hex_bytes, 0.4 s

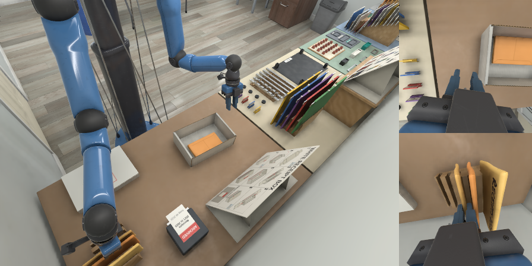R -235 773 95, -15 98 -14, 64 -2 -77, 9. L 221 782 739, 13 95 -28, -90 0 -43, 28. Base. Camera 914, 6 81 58, 100 -7 0

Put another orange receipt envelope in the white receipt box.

7E87FB790800800800FFF800800800800800800B46800800800
